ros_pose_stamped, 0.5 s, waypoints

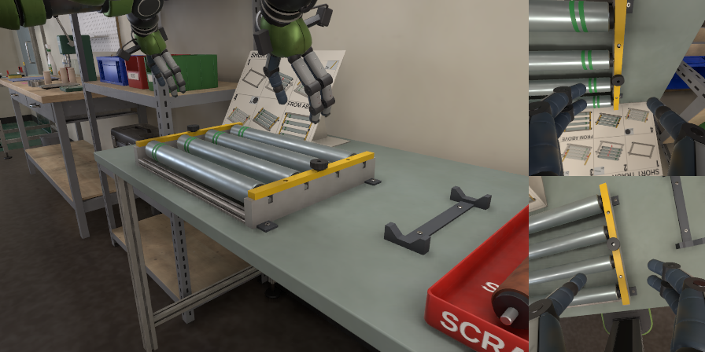R 457 -143 1017, 37 8 -93, -11 -99 -13, 80, tips 0 -49 145, 12 48 146, -12 48 147. L 461 322 1017, 37 10 -92, 6 99 14, 79, tips 0 49 145, 12 -48 146, -12 -48 147. Base. Camera 16 -572 1111, 61 72 -34, 76 -65 -3
right_pose: {position: {x: 0.4567, y: -0.1426, z: 1.0167}, orientation: {x: -0.979, y: 0.068, z: -0.186, w: 0.052}}
right_gripper: {position: 0.0798}
right_thumb: {thumb_x: 0.0000, thumb_y: -0.0490, thumb_z: 0.1454}
right_index: {index_x: 0.0115, index_y: 0.0478, index_z: 0.1465}
right_middle: {middle_x: -0.0115, middle_y: 0.0480, middle_z: 0.1466}
left_pose: {position: {x: 0.4606, y: 0.3225, z: 1.0168}, orientation: {x: 0.043, y: 0.979, z: 0.061, w: 0.187}}
left_gripper: {position: 0.0791}
left_thumb: {thumb_x: 0.0000, thumb_y: 0.0486, thumb_z: 0.1453}
left_index: {index_x: 0.0115, index_y: -0.0477, index_z: 0.1465}
left_middle: {middle_x: -0.0115, middle_y: -0.0476, middle_z: 0.1467}
base: {forward: 0.0000, left: 0.0000, turn_left: 0.000}

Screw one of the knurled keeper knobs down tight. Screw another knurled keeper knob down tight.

finished: true
